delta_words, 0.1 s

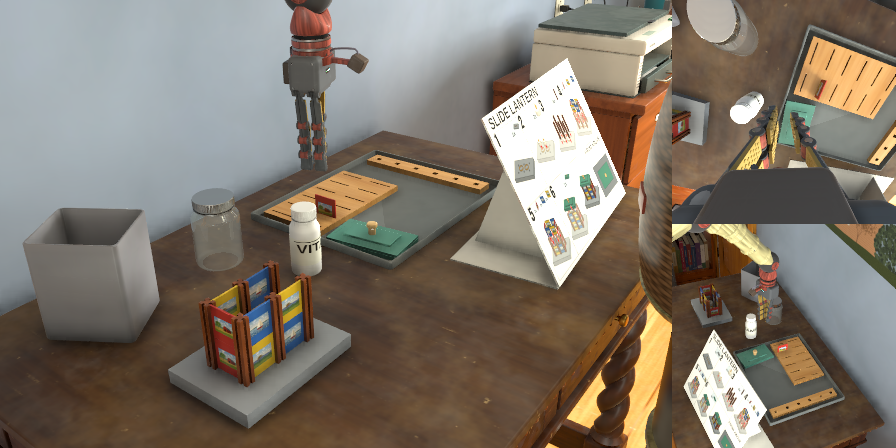R -47 452 1153, 0 100 -1, 32 1 95, 20. Base. Camera 629, -1 45 89, 100 3 0

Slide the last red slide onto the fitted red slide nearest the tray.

R right 5 down 6 away 42 cw 10 B500500500
